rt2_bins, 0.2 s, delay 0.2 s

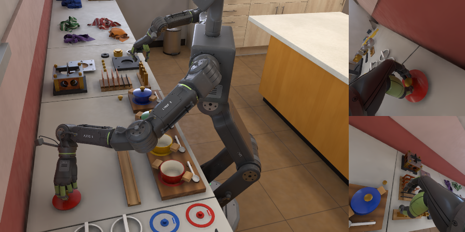R 384 -332 228, -1 0 -100, 100 0 -1, 42, tips 15 18 124, 23 75 125, 6 76 125, -10 40 66, -22 39 60. L 513 488 45, 0 0 -100, 15 -99 0, 22, tips 15 -27 125, 24 -64 126, 6 -65 126, -10 -40 66, -21 -39 60. Base. Camera 70 1233 936, 6 -83 -56, -99 -10 4

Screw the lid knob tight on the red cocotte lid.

0 128 128 128 128 128 128 143 128 128 128 128 128 128 128 128 128 128 128 128 128 128 128 128 128 126 128 128 108 241 128 129 128 128 127 128 128 127 128 128 128 127 129 127 127 128 128 128
